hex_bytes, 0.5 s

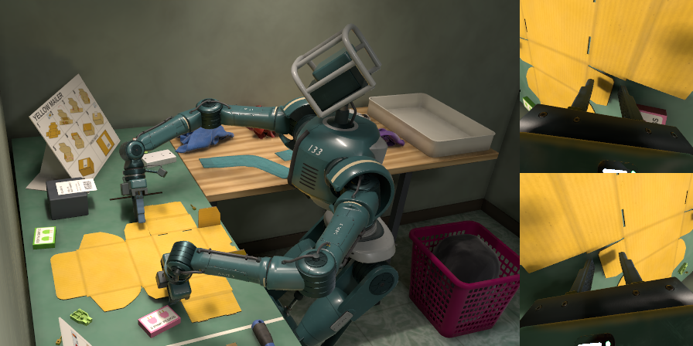R -283 963 1424, 19 87 -46, 34 -49 -80, 45. L -146 964 1107, -19 87 45, 35 49 -80, 45. Base. Camera 991, 4 48 88, 100 -9 0

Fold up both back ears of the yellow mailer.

7FD9117E371780580697F8006E87E48E87F480B983800800800
